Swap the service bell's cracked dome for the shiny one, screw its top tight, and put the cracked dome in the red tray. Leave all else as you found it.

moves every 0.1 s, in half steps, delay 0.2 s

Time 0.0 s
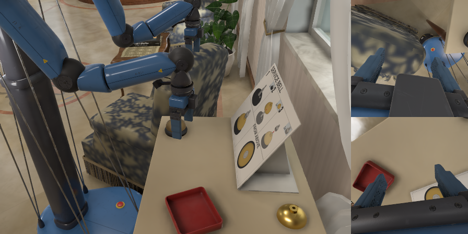C533 R500642448500600500538500593094e420590445 L515631577500600500463500407094e444596552

hold
B500499502
B501498509
B501497518
B502495526
B502492534
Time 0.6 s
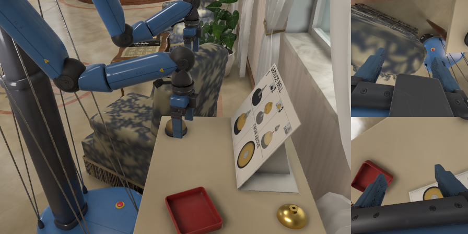C533 R502642451500600500535500594094e422590445 L513631580500600500465500406094e442596553

B503491542
B503490549
B504488556
B505487562
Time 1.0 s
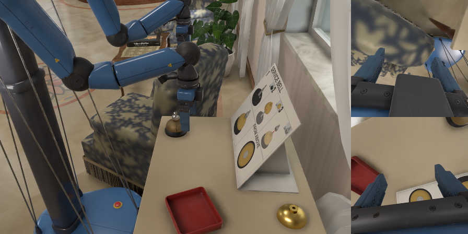C533 R507642463500600500523500597094e429590447 L502631592500600500478500403094e435596556

B506486568
B505485572
R500500500 L500500500 B505484575
B506484577
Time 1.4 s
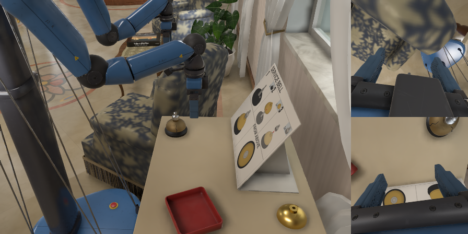C533 R512642483500600500502500600094e439590451 L480631609500600500498500400094e422596559

B507484578
B506484579
B506484580
B506484578
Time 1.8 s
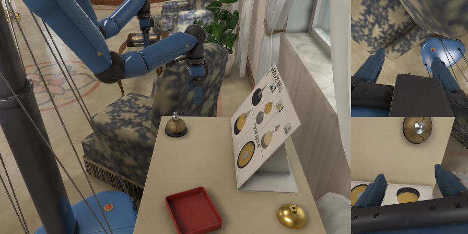C533 R513642507500600500478500597094e449590459 L451631622500600500523500403094e407596560

B506484575
B505485571
B505486568
B505487562
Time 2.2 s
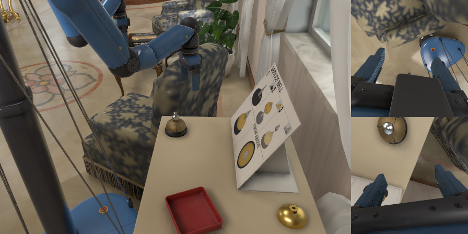C533 R508642531500600500455500590094e457590469 L421631627500600500545500411094e393596557

B504488556
B503490550
B503491543
B503492535
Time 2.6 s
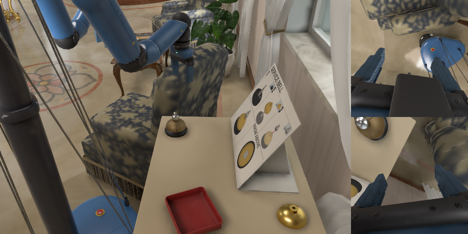C533 R500642547500600500440500580094e462590477 L398631627500600500560500420094e382596552

B502494527
B501497519
B500498510
hold
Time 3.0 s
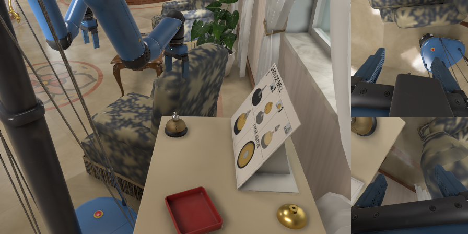C533 R496642555500600500433500575094e463590482 L387631625500600500567500426094e378596550

hold
hold
R500494477500530500460
R500490453500562500460
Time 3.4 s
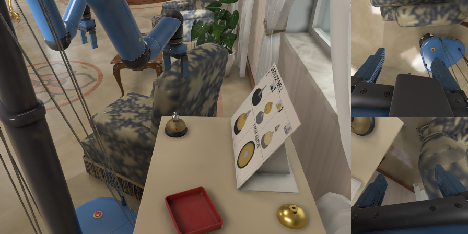C533 R495642555500600500433500574094e463590482 L386631625500600500567500426094e377596549

R499488442500582500460
R498488436500594500460
R496488435500600500468
R498488436500600500500
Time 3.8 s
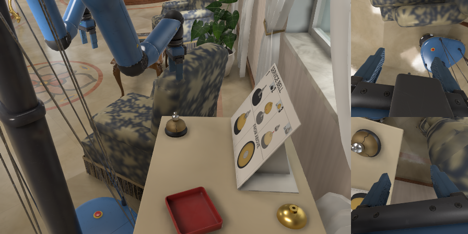C533 R495640543500600500487500599064e460595472 L386631625500600500567500426094e377596549

R500488437500600500500
R500488437499600502500
R497488438499600502500
R498488436498600499500
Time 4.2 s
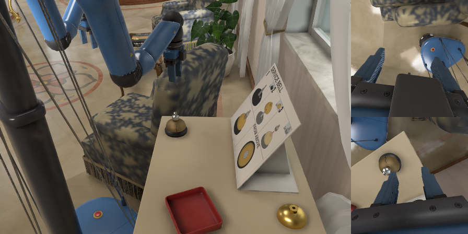C533 R495637529500600501560500580046e456598461 L386631625500600500567500426094e377596549

R498486436500598500500
R498486436503596499500
R499488442503588499500
R499492451503572499500
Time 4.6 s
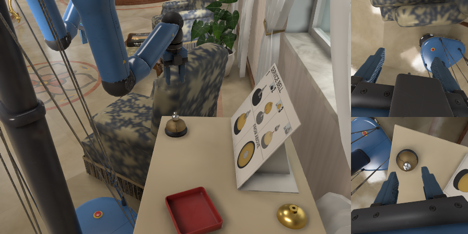C533 R494634514501600502599499516046e451600451 L386631625500600500567500426094e377596549

R500496472501540498500
R501498491
hold
hold
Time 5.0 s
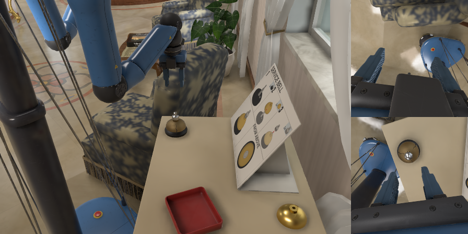C533 R494632507502600503598499482046e448600445 L386631625500600500567500426094e377596549

R500500500500500500500
hold
R500502500 L498502499
R500514500e502516501 L500514500e500516500
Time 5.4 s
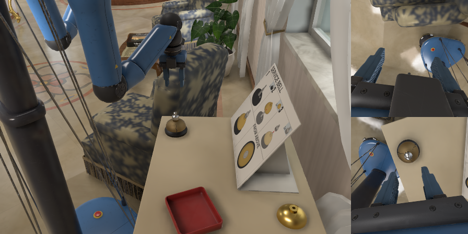C533 R494632507502600503598499482046e448600445 L386631625500600500567500426094e377596549

R500530500e502532501 L500530500e500532500
R500544500e500540500 L500542500e500540500
R499552502e498540496 L500552500e499540497
R500546500e498540499 L500548500e499540497
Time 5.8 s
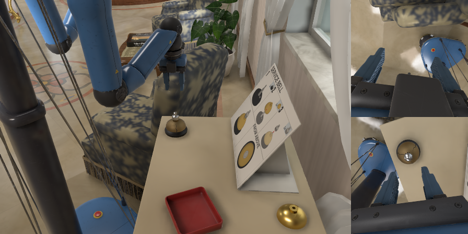C533 R494639507502600503598499482046e448606445 L386637625500600500567500426094e377602549

R501540498e500540500 L500540500e500540500
R500536500e502540501 L500534500e500540500
R498538499e500540500 L500538500e500540500
R500538500e500540500 L500538500e500540500
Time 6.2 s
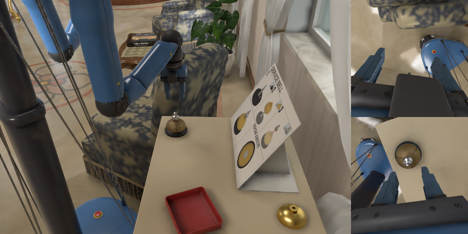C533 R494650508502600503598499482046e448615445 L386648625500600500567500426094e377611549

R500538500e500540500 L500538500e500540500
R500530500e502540504 L500530500e501538503
R500514500e502528504 L500514500e500526504
hold
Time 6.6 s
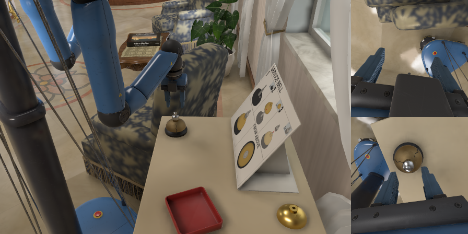C533 R494657508502600503598499482046e448624445 L386655625500600500567500426094e377620549

hold
hold
hold
R497516498496500502500
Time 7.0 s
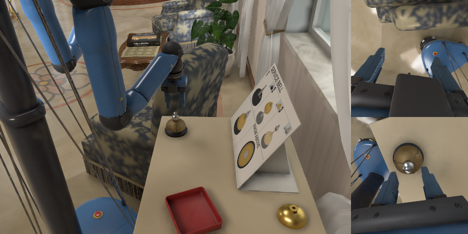C533 R494657508502600503598499482046e448625446 L386655625500600500567500426094e377621549

R496532500495500504500
R497540501496500502500
R498542499
R498540499
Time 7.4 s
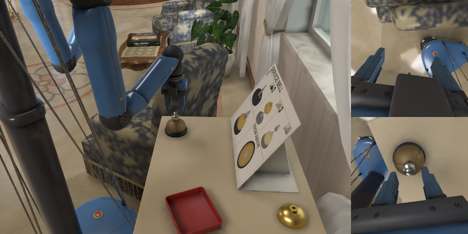C533 R493663508500600500598500482046e448625445 L386656625500600500567500426094e377621549

R498534499
R500518500
R500506500
R500500500
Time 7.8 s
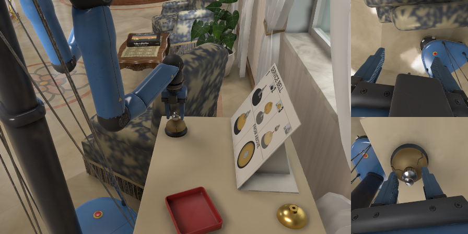C533 R493670507500600500598500482046e447625444 L386656625500600500567500426094e377621549

R500500500500500500460
R500498500500500500460
R500498500500500500460
hold
R500500500500500500460
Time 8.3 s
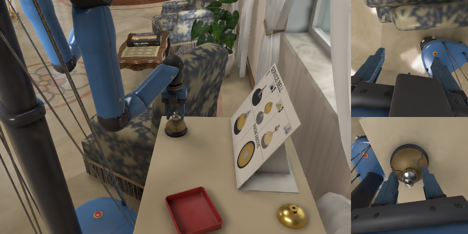C533 R493670508500600500598500482045e447625444 L386656625500600500567500426094e377621549

R500500500500500500469
hold
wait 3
R500504500500496500500
R500506500500484500500
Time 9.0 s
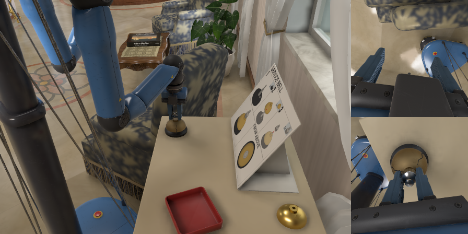C533 R493670508500600500598500482027e447625444 L386656625500600500567500426094e377621549

R500506500500448500500
R500508500500414500500
R500508500500398500500
R498506499500394500500
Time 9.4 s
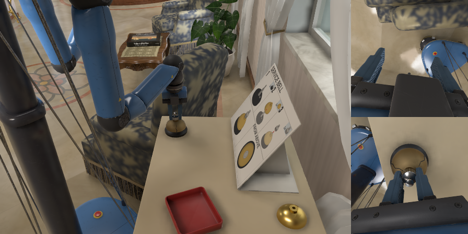C533 R493670508500600500598500519027e447625444 L386656625500600500567500426094e377621549

R498506499500394500500
R498506499500394500500
R498506499500396500500
R498506499499396502500
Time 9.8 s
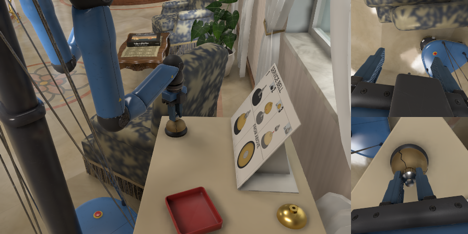C533 R494670508500600500554500584027e447625444 L386656625500600500567500426094e377621549

R498506499499394502500
R498506499500394500500
R498506499499394502500
R498506499499394502500
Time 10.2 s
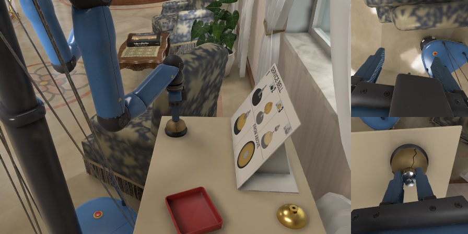C533 R494670508500600500477500597027e447625444 L386656625500600500567500426094e377621549

R498506499500394500500
R499506497500396500500
R499506497500396500500
R499506497498394499500
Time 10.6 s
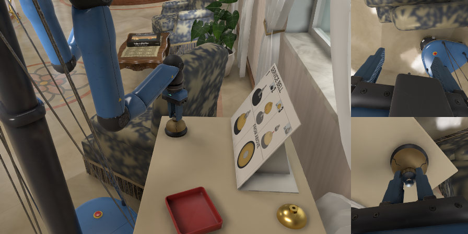C533 R493670508500600501414500551027e447625444 L386656625500600500567500426094e377621549

R499506497498394499500
R499506497500394500500
R499506497500394500500
R499506497498394499500
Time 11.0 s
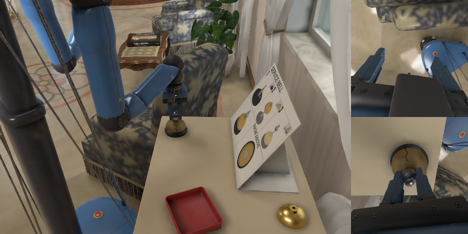C533 R493670508500600500407500463027e447625444 L386656625500600500567500426094e377621549

R499506497498396499500
R499504497500396500500
R501504498500394500500
R501502498500394500500
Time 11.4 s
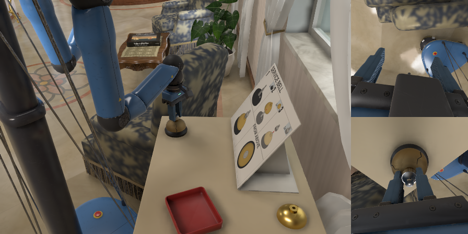C533 R493670508500600500462500408027e447625444 L386656625500600500567500426094e377621549

R501500498500394500500
R501500498500402500510
R501500498500442500500
R501500498500482500500
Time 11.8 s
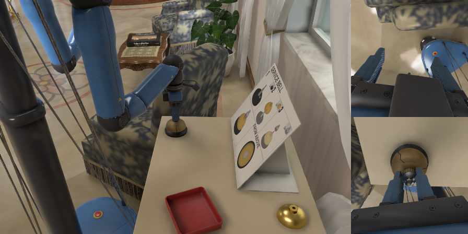C533 R493670508500600500529500404027e447625444 L386656625500600500567500426094e377621549

hold
R500500500500500500500
hold
R500498500500508500500
R500498500500546500500
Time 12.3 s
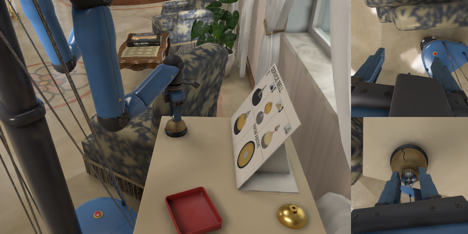C533 R493670507500600500537500407037e447625444 L386656625500600500567500426094e377621549

R500500500500588500500
R500500500500604500500
R500500500500608500500
R500500500500608500500
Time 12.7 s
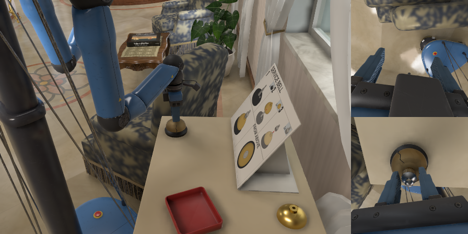C533 R493670508500600500482500402037e447625444 L386656625500600500567500426094e377621549

R500500500500608500500
R498500499500608500500
R498500499500608500500
R500500500500608500500
